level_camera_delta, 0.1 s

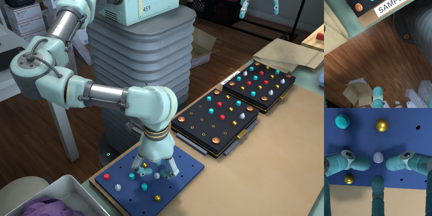R -12 598 441, 0 100 0, 93 0 37, 24, tips 0 -20 132, 17 10 133, -18 10 132. L 354 356 1014, 0 100 0, -70 0 -72, 142, tips 0 82 147, 71 -41 147, -71 -41 147. Base. Camera 661, 0 64 76, 100 -1 0

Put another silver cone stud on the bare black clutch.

R501518500500500500499t500500500i500500500m500500500 L500500500500500500500 B500500500
